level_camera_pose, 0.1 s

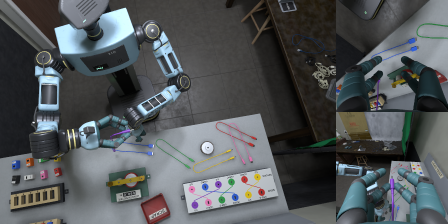R -141 650 103, 88 43 23, 25 0 -97, 23, tips 19 -19 131, 19 20 131, -19 11 131, -19 -10 131. L -170 1039 145, -14 97 -20, 86 2 -51, 38, tips 19 26 131, 19 -28 132, -19 -28 132, -19 28 132. Base. Camera 1209, 0 97 25, 100 0 0
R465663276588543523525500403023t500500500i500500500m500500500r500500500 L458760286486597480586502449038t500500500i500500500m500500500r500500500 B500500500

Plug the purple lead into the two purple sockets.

R465663276588542523525500403023t500499500m500485493r500515493 L455760283487597478586500450032t500496499i500504499m500504499r500496499
